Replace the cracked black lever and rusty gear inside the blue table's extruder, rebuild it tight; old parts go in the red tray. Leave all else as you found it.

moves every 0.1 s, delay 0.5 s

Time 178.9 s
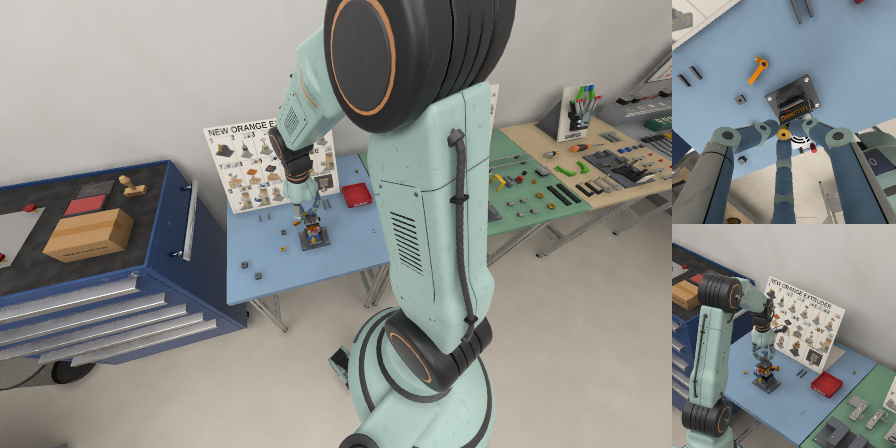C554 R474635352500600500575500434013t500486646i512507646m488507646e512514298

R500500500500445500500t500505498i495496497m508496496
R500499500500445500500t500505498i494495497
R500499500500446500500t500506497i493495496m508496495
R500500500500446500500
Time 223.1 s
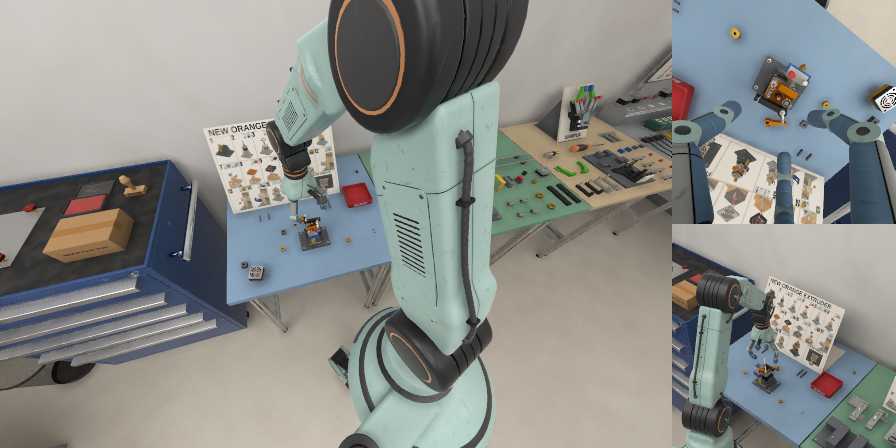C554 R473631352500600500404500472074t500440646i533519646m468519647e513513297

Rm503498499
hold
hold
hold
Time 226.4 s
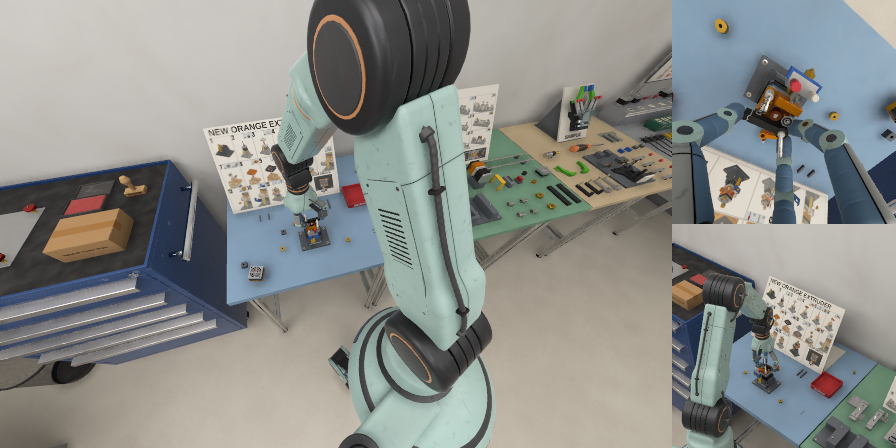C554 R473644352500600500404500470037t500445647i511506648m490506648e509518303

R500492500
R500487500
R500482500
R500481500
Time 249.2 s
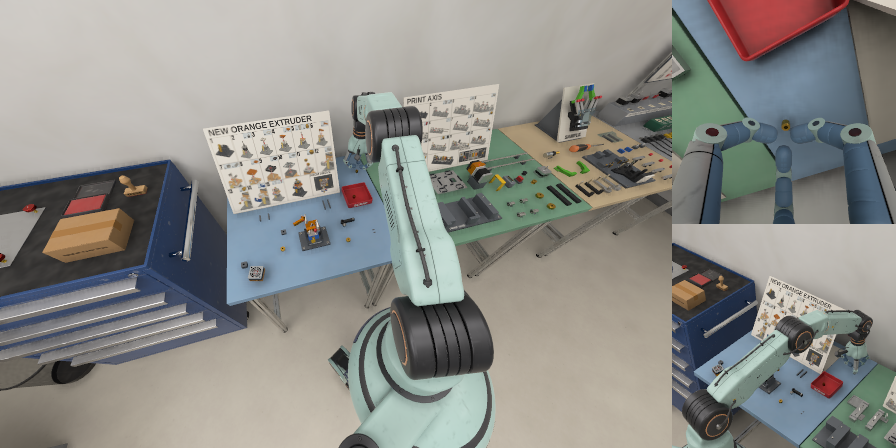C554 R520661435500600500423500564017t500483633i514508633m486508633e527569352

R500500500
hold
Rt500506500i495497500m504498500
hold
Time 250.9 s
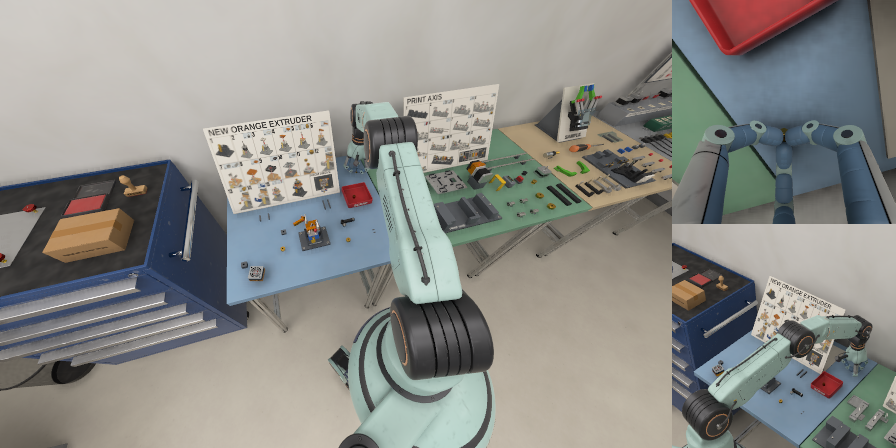C554 R520667435500600500423500563006t500490633i509505633m490506633e527574354

R500485500
R500490500
hold
R500500500
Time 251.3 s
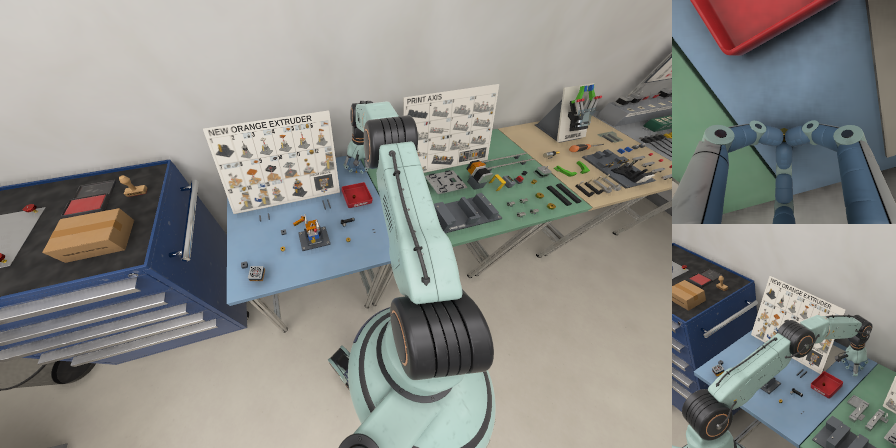C554 R520666435500600500423500563006t500490633i509505633m490506633e527573353

hold
R500499498
R499493490500498500500
R498486481500495500500
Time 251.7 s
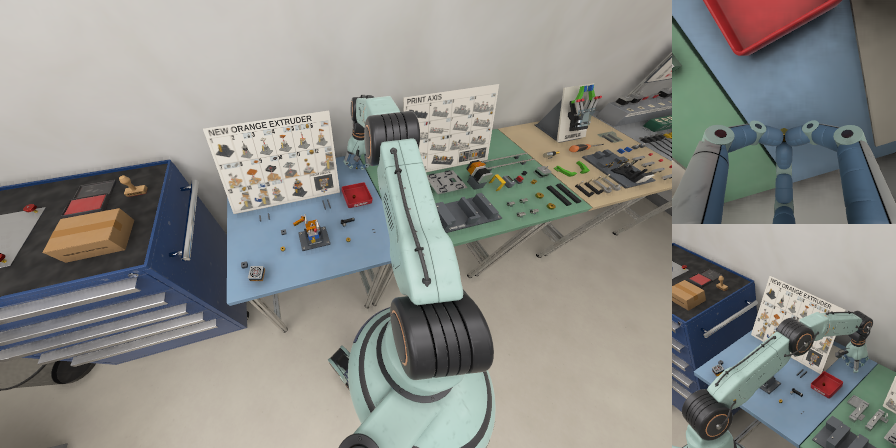C554 R520662435500600500423500563006t500490633i509505633m490506633e527571353

R497480470500492500500
R497475462499491500500
R496473459499490500500
R496474460499490500500
R493475460499490500500
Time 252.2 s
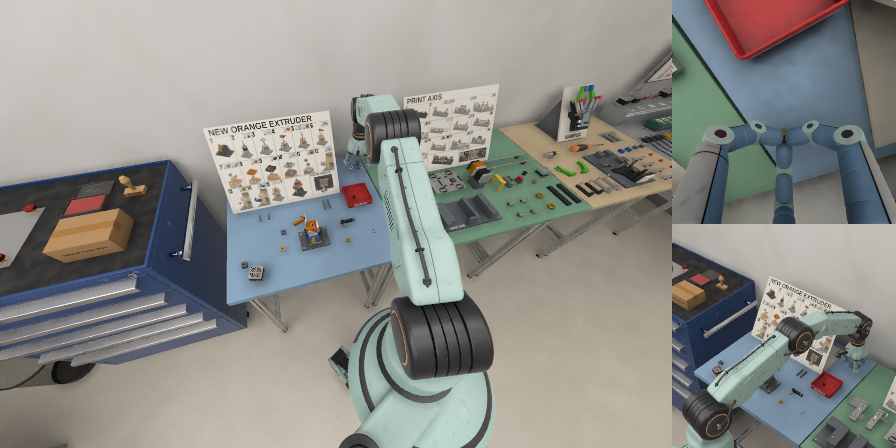C554 R520660432500600500421500562006t500490633i509505633m490506633e527563350

R490476459499490500500
R487479458499490499500
R484481458499490499500
R481484458499490500500
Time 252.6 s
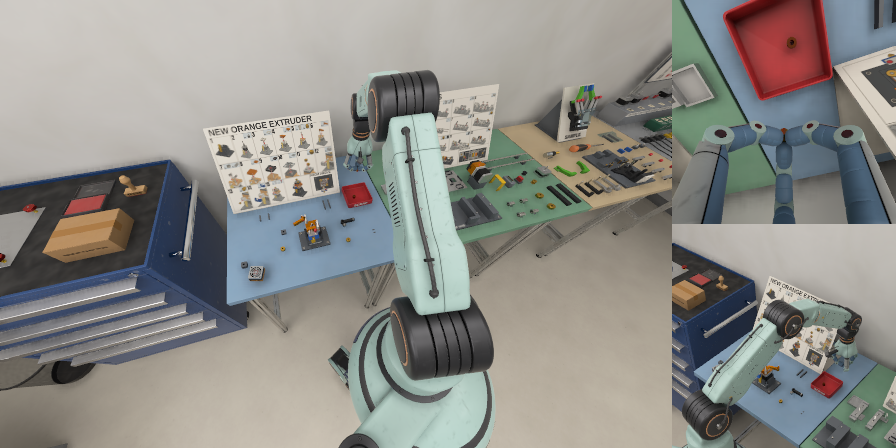C554 R518647414500600501413499549006t500490633i509505633m490506633e526542338

R478487459499490500500
R474491460499490500500
R472494461499491500500
R470495462499492500500
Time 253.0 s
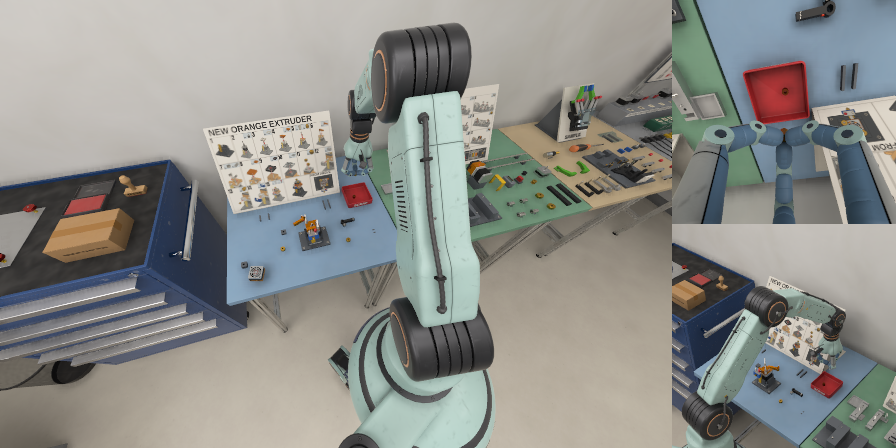C554 R514639398500600501407500536006t500490633i509505633m490506633e523527323

R469497463499492500500
R468498463499491500500
R468498463499492501500
R469498464499492501500
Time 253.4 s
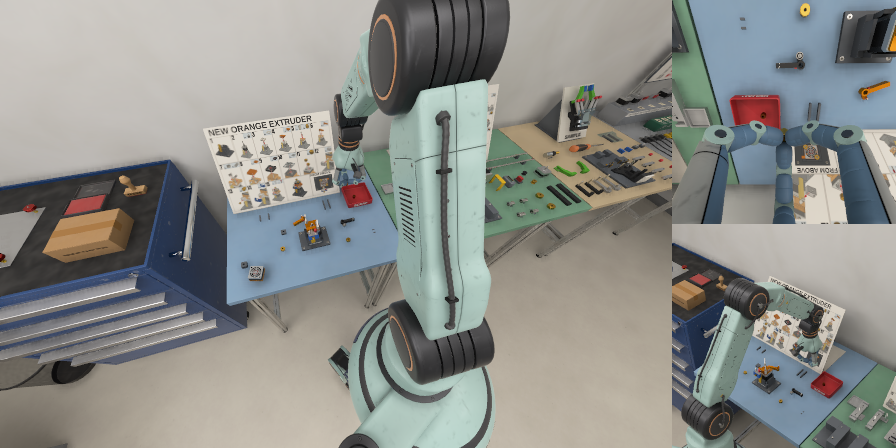C554 R503634378500600501402500521006t500490633i509505633m490506633e520518310

R472498467499492500500
R478501476499494500500
R487503485499497501500
R494502493
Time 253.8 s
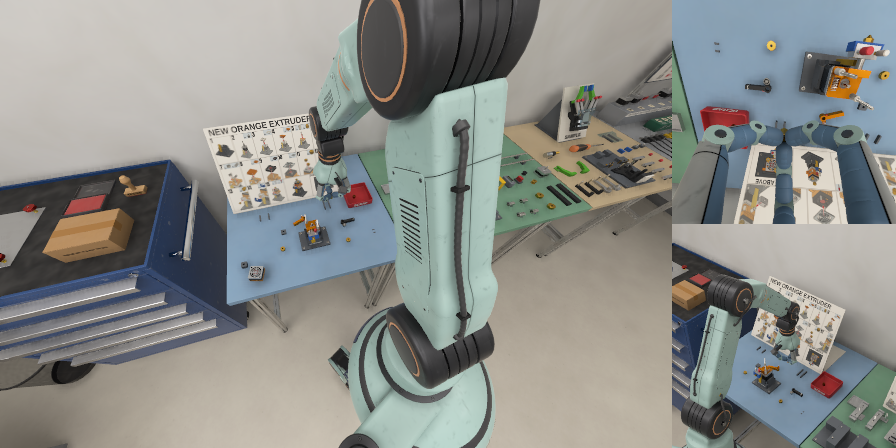C554 R490632363501600501400501509006t500490633i509505633m490506633e517513300

hold
hold
hold
R500509500
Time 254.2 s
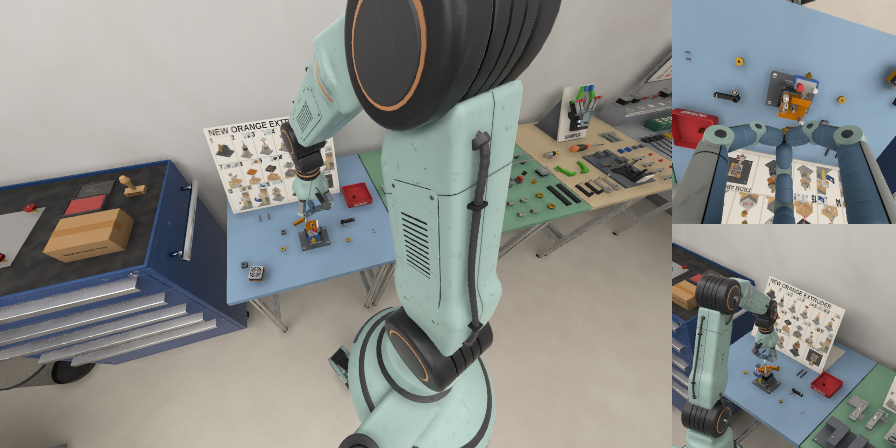C554 R480632351501600500400501500006t500490633i509505633m490506633e516512295

R501517500
R500520500
R500519500
R500512499
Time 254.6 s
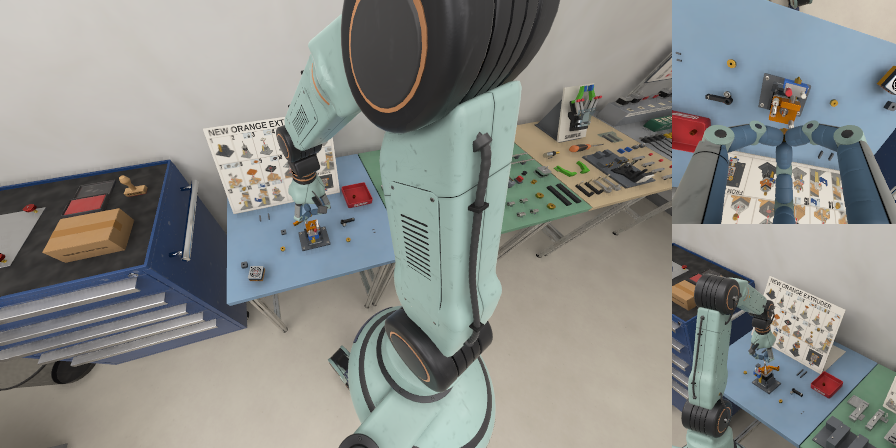C554 R479633349500600500400500499006t500490633i509505633m490506633e516512295

hold
R500500500
hold
hold
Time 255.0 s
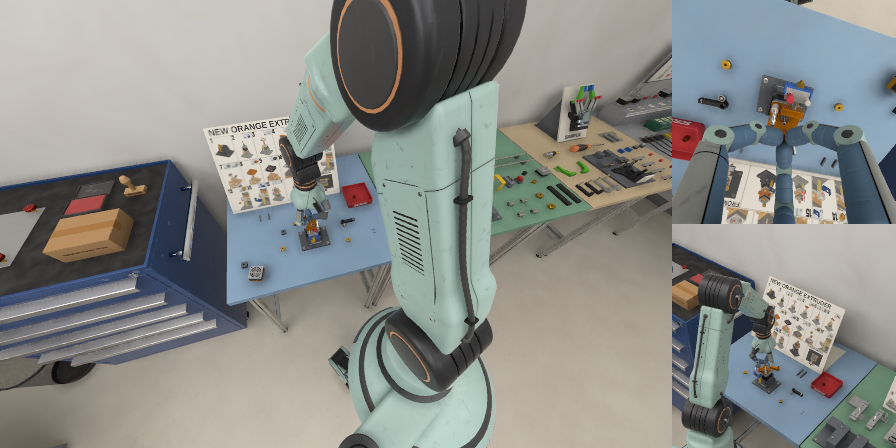C554 R479641349500600500400500499006t500490633i509505633m490506633e513515299

R500501500
R500502500
R500503500
R500502500
R500502500
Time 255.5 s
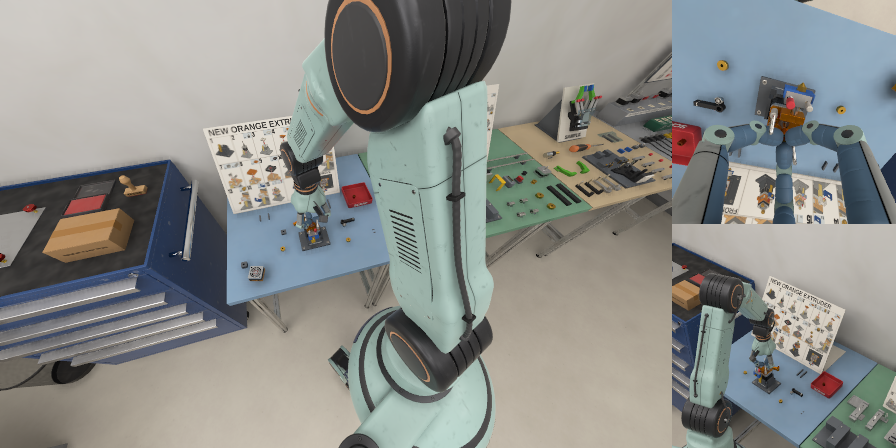C554 R479642349500600500400500499006t500490633i509505633m490506633e512515300

R500503500
R500503500
R500502500
R500502500
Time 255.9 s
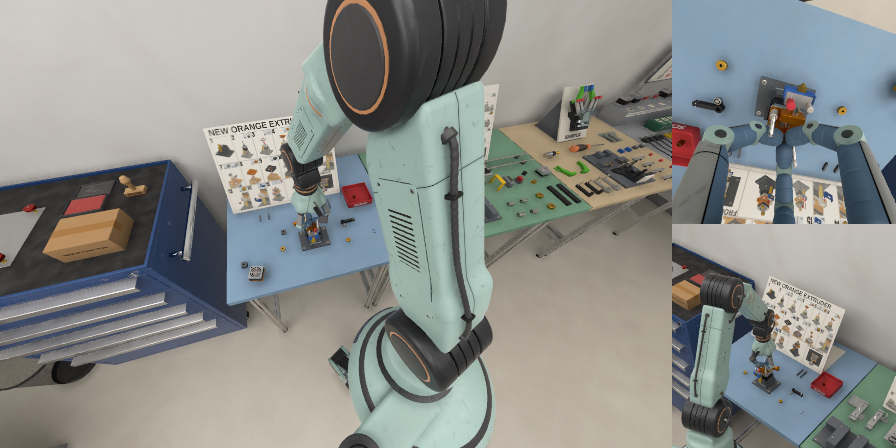C554 R479643349500600500400500499006t500490633i509505633m490506633e512515300

R500503500
R500503500
R500503500
hold
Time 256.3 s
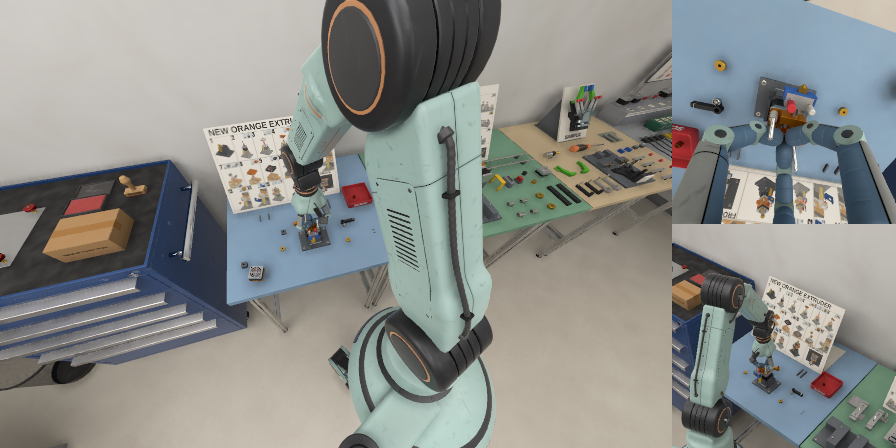C554 R479644349500600500400500499006t500490633i509505633m490506633e512516301

hold
hold
hold
hold
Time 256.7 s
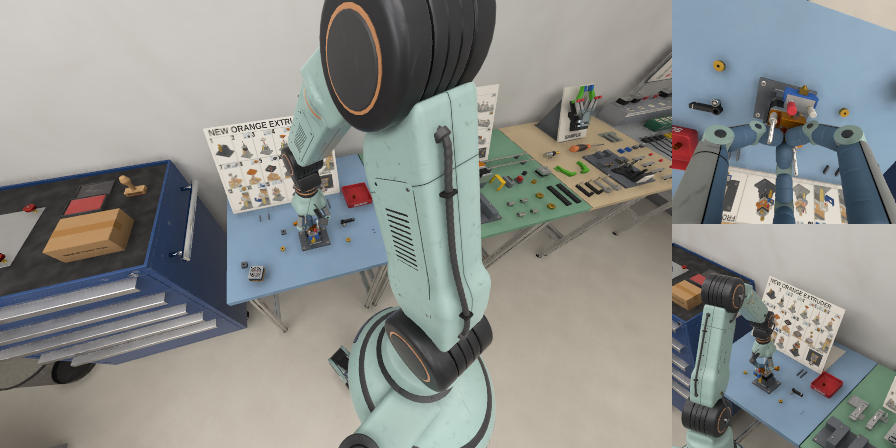C554 R479645349500600500400500499006t500490633i509505633m490506633e511516302

hold
hold
hold
hold
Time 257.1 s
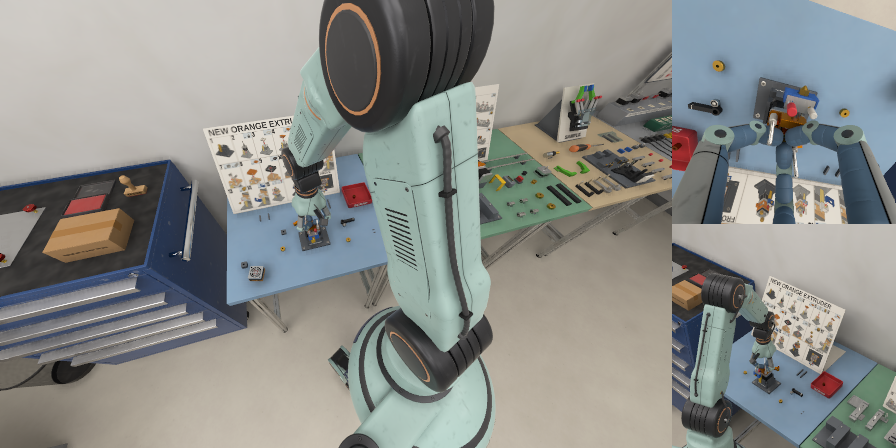C554 R479645349500600500400500499006t500490633i509505633m490506633e511516302

Ri499499500
Rt500501500m501500500
Rt500499500i501501500m499501500
Rt500496500i503502500m497502500
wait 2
Ri502501500
hold
